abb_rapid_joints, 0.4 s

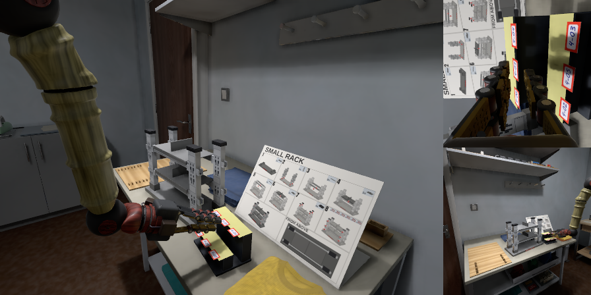R joints -31 37 63 73 -141 63 -95, 668 205 117, 92 -10 -37, -37 4 -93, 19. Torso joints 419. Base. Camera 370 -264 514, 56 78 -29, 82 -58 1
MoveAbsJ [-31.2,37.4,62.7,72.8,-140.9,62.8,-94.6], vmax, fine, tool0;
g_MoveTo 19.1;
Set_torso [419.4];
Set_base [0.0,0.0,0.0];

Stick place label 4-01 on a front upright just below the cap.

MoveAbsJ [-31.1,41.3,63.0,68.9,-141.6,68.0,-94.0], vmax, fine, tool0;
Set_base [-0.2,-0.1,0.0];
